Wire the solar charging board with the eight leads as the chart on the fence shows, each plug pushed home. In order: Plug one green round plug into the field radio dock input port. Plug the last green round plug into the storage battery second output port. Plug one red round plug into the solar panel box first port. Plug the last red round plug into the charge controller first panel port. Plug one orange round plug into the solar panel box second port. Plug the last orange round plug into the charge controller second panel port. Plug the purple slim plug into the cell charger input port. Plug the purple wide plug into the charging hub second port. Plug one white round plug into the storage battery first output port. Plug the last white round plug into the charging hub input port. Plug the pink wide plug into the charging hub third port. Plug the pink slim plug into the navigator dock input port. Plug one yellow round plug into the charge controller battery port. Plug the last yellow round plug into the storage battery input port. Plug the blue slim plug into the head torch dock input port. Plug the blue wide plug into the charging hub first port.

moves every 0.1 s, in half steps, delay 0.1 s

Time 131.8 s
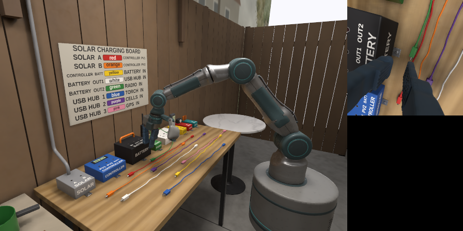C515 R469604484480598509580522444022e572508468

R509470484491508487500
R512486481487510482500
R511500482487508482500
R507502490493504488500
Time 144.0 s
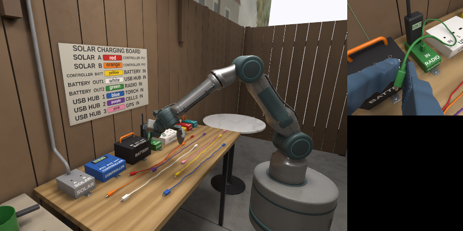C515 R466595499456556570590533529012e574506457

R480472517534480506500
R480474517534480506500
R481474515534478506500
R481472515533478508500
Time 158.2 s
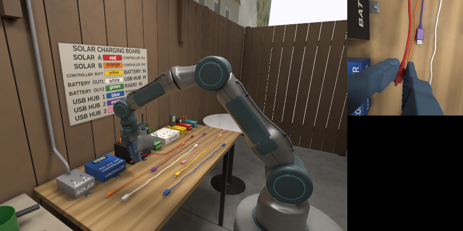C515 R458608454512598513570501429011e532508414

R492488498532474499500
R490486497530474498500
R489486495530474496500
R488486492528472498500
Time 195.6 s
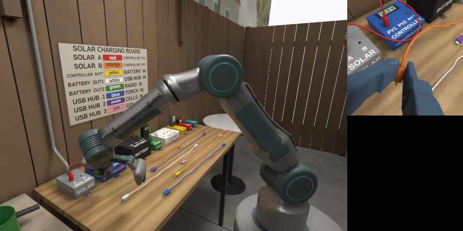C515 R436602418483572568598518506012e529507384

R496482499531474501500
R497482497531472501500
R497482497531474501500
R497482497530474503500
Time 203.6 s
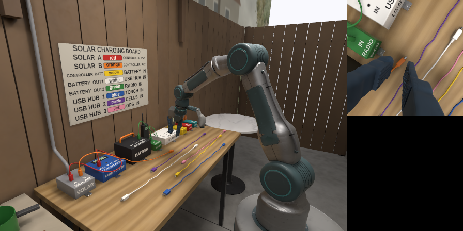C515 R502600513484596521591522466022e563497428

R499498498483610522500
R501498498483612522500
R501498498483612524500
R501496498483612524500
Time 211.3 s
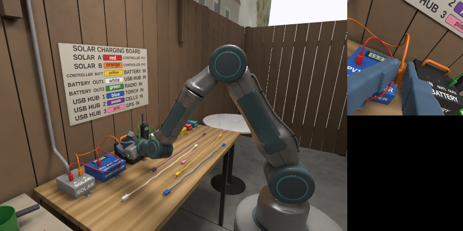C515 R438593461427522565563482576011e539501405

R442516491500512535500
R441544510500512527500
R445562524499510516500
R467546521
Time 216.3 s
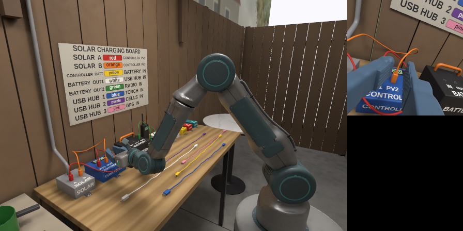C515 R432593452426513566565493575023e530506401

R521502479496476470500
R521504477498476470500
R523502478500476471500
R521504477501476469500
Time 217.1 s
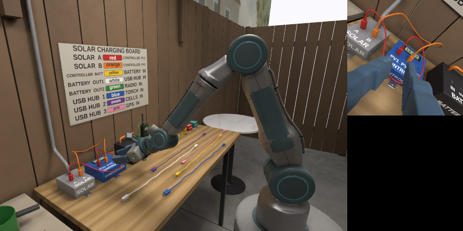C515 R440595442421546540529472591023e552494401

R523502480507474471500
R523502478506476473500
R523502480508476473500
R522502481508474473500
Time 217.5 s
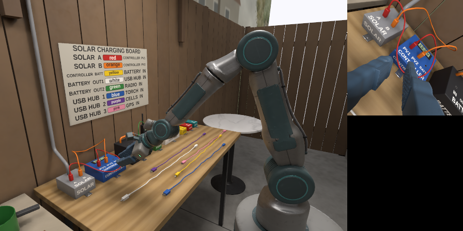C515 R444597438426561528506465593023e559492401

R522502481508474473500
R522502481510476474500
R522502481510474474500
R520502481510474474500
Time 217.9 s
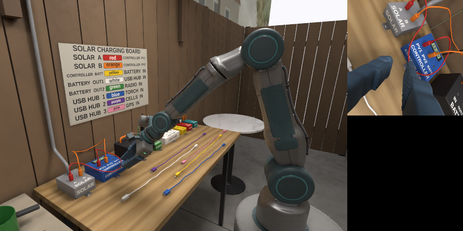C515 R448598434434573519482460590023e562491400

R520500481510474474500
R520500483510474474500
R519500485510476474500
R518500487510476474500
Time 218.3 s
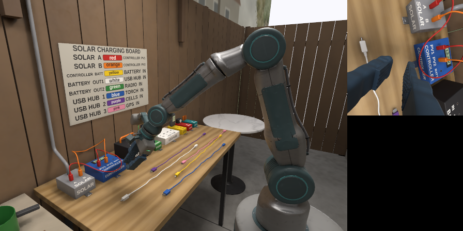C515 R452598430446583514458460581023e563490400

R520500487512476472500
R520500489512476472500
R517500490512476472500
R515500492510476474500
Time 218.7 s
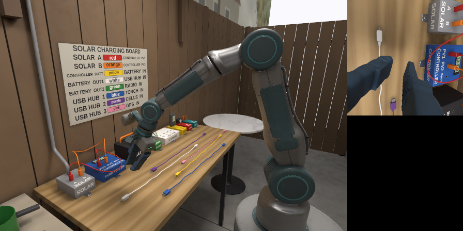C515 R455599428461591513437464569023e561491399

R515500492510476474500
R514500494512478472500
R509498496511482478500
hold
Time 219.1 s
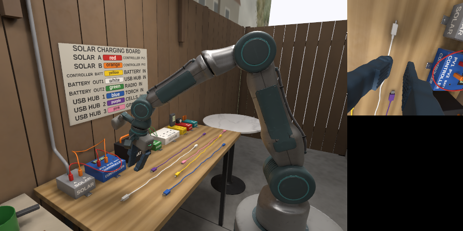C515 R458599426475596514422472556023e556493399

R504498501501498496500
hold
hold
hold
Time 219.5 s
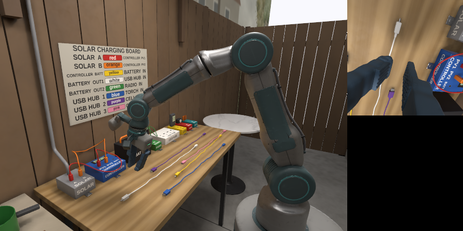C515 R458599426480597516419475553023e554493399

hold
hold
R504498499
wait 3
B500499500
B501495500
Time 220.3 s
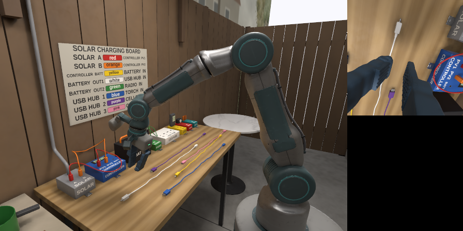C515 R458600426480597516419475553023e554493399

B502488500
B503481500
R504496501 B504475500
B505469500
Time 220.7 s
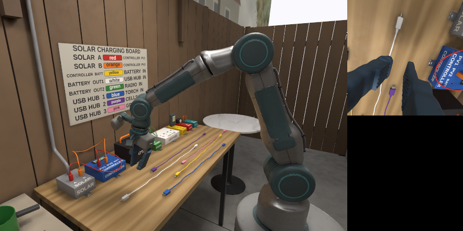C515 R460600430480597516419475553023e557493403

B507462500
B508456500
B508451500
B509447499
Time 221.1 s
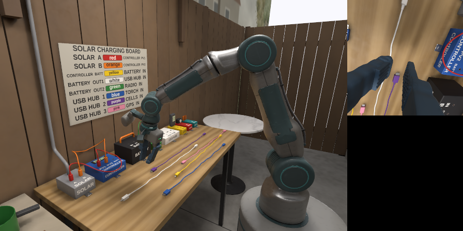C515 R467599440480597516419475553023e564493415

B510443499
B511438500
B511434500
B512431500
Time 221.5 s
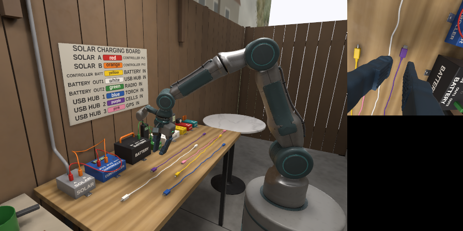C515 R481600462480597516419475553023e577493435

B512428500
B513426500
B513424500
B513423499
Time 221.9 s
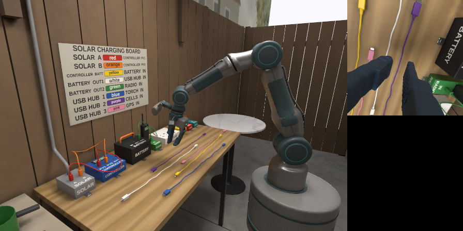C515 R494600484480597516419475553023e593493460

B513423500
B513423500
B513424500
B513425499
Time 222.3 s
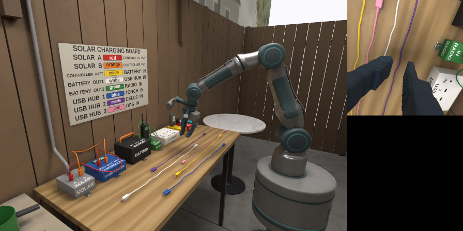C515 R514600514480597516419475553023e610493487

B512427499
B512429500
B512432500
B511435500
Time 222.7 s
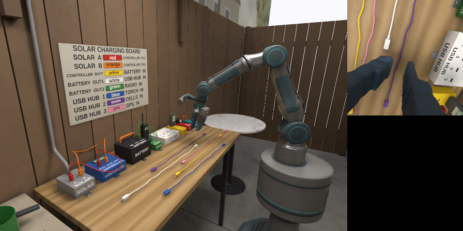C515 R530600540480597516419475553023e626493513

B510439500
B510443500
B509448500
B508454500
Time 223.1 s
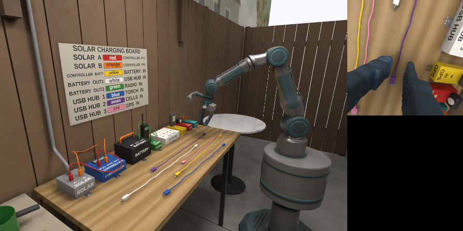C515 R544599562480597516419475553023e640493534

B507459500
B506465500
B505471500
B504477500
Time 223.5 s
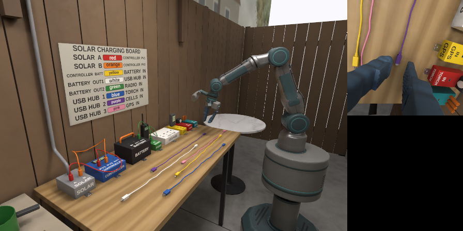C515 R553599575480597516419475553023e650493549

B503483500
B501490500
hold
hold
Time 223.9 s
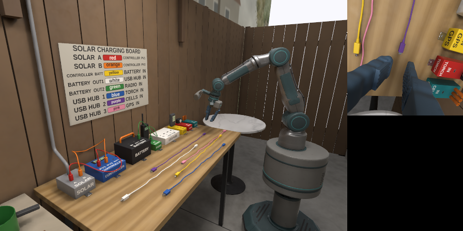C515 R558599583480597515419475553023e654493556

hold
hold
hold
R490534499
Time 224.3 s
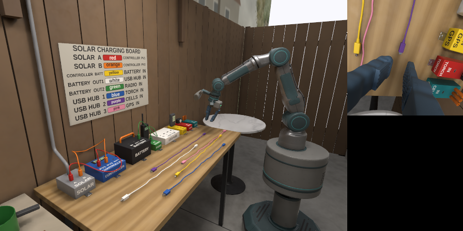C515 R558600583480597516419475553023e654493556

R475570499502502499500
R465592498
R468586497502502499500
R482570497
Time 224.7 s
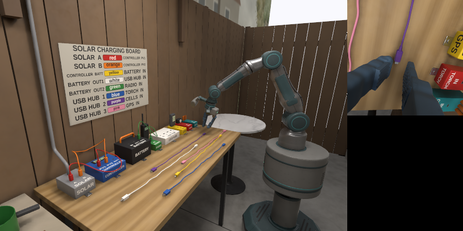C515 R552614583481597517419475553023e644497557

R492554493
R499534496
R503526497
R502514501
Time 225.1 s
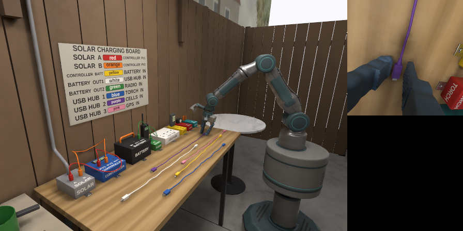C515 R550625582482597517419475554023e636502558

R502508501
R502504501
R502506501
hold
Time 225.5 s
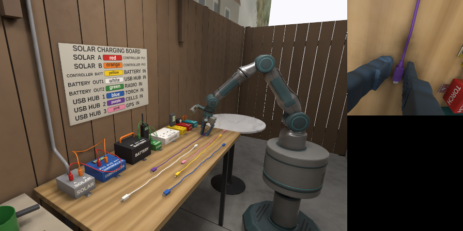C515 R550626582482597517419475554022e635503558

R500506500502500501478
hold
hold
R499504504
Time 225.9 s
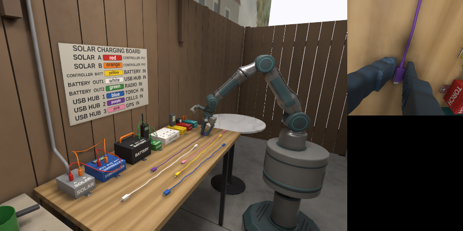C515 R550626582482597517419475553012e635503558

hold
hold
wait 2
R501488502
R501470502
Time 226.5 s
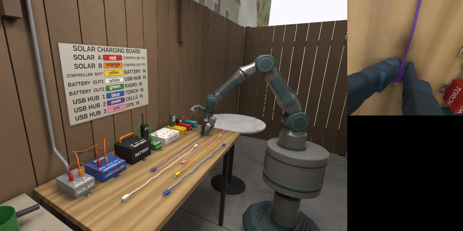C515 R550626582481597517419475553012e635503558

R502444501
R502430499499502504500
R502434501494508513500
R503448505491516522500
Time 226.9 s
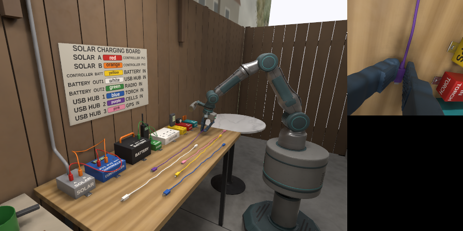C515 R550618582481597518420474554012e639500557

R504464509490522528500
R504472514488522528500
R504482516488524528500
R505486518488524526500
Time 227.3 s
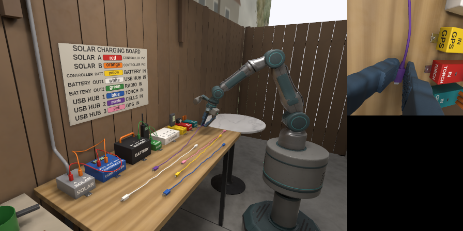C515 R550609584466593515433465566012e649495557

R505488518488526526500
R506488521488526526500
R506488521488526526500
R508488521488526526500
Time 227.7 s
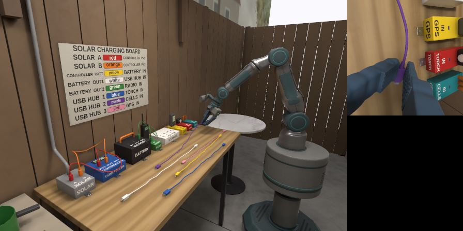C515 R551607588452587515453461579012e655493558

R508488521490526526500
R508486523490528526500
R508486523490528526500
R508488523490526526500
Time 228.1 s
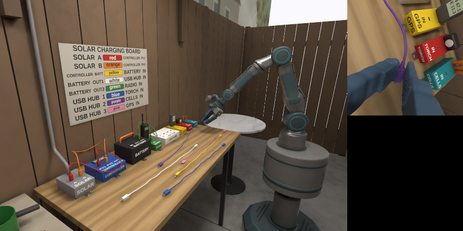C515 R552605591441579518474460588012e659492558

R508488523493526525500
R509486526493526525500
R511486526492528527500
R511486526494528527500
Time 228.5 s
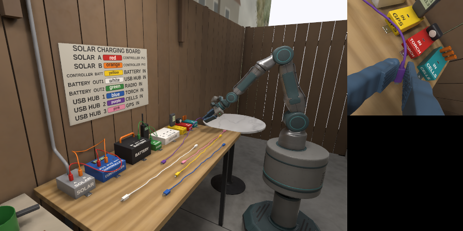C515 R553603597431567527501464593012e661491558

R509486526496528528500
R511486528497526526500
R511486528497526526500
R511484528496526528500
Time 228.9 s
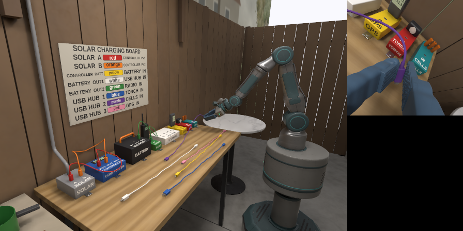C515 R555601602426556537523469592012e660491558

R512484529498528529500
R512484529500528529500
R512484529502528528500
R510484530502526528500
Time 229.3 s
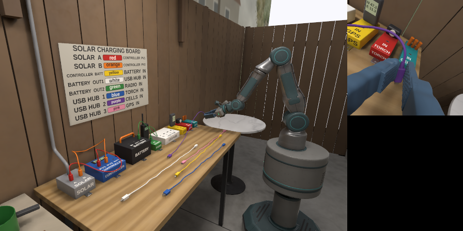C515 R557598608425540552548479585012e657492559

R500490535504526528500
R488496542506526529500
R460510553507524525500
R435520558508520523500
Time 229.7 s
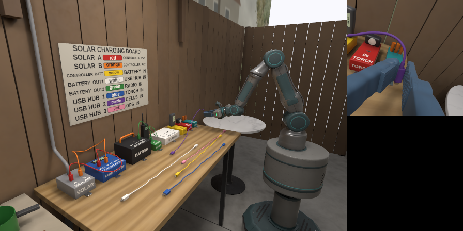C515 R557596616430524567566488574012e647497560

R420528560507514519500
R417532557504510516500
R417530555502506513500
R421530550503504511500
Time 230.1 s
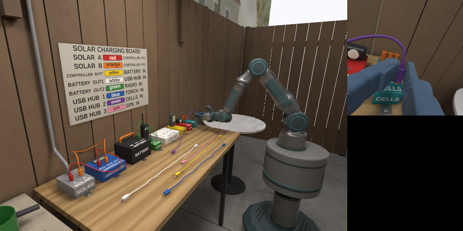C515 R542602628435512575575495566012e627510566

R449518531
R482504511
R502494501500500500500
hold
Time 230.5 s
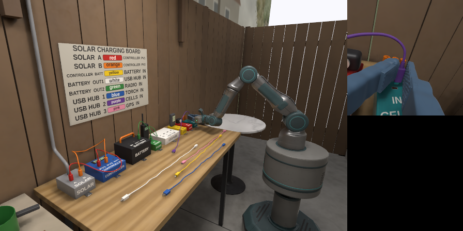C515 R531606635436507577577498564012e619519571

R500498500
hold
hold
hold
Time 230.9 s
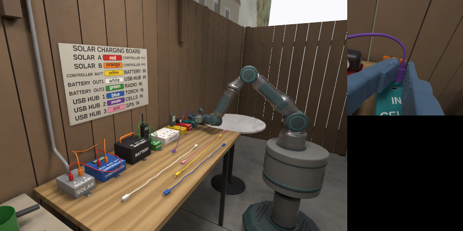C515 R531606635437508577577498564012e619519570

R502496501
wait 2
R502502499
R502508499
R502510501
R502508501
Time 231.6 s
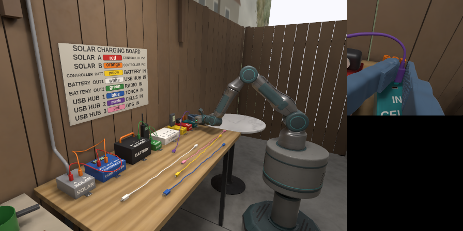C515 R531607635437508577577498564012e618520571

R502506501
R502506499
R502512501
R502520501
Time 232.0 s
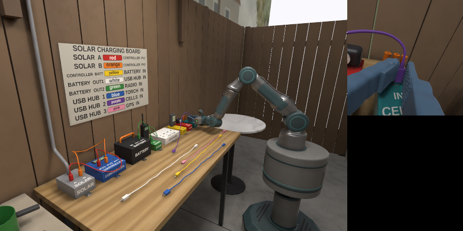C515 R531609635437507577577498564012e617521571

R502528501
R502532501
R501528502
R499526502
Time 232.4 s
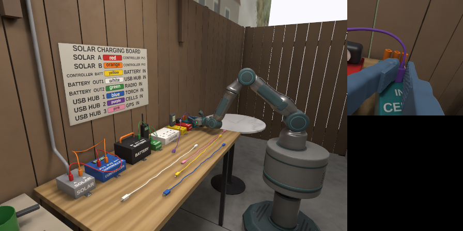C515 R532610635437505577577498563012e615523571

R499518502
R499508502
R499502502
R501496502
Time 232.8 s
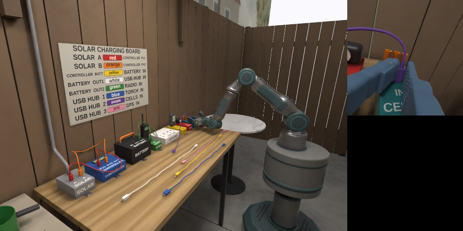C515 R532610635437505577577498563011e615523571

R502496501498500499500
hold
hold
R502502501
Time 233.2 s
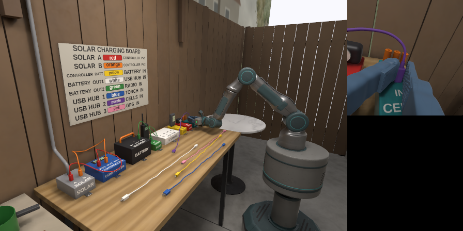C515 R531610635437508577577498564012e616522571

R502510501
R502518501
R500524500
R499532502
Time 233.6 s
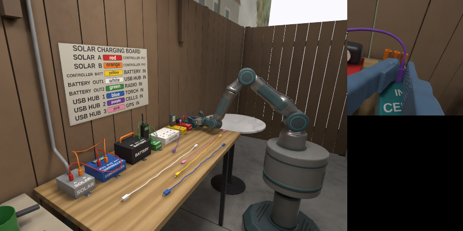C515 R532610635437505577577499563012e615523571

R499538502
R499540502
R499538502
R499522502
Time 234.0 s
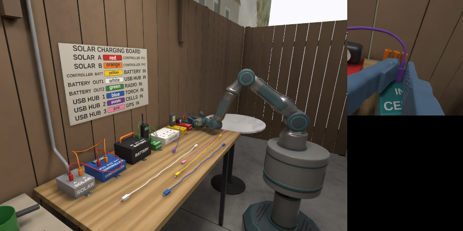C515 R532611635437503577577499563012e614524572

R499508504
R499500504
R499494502
hold
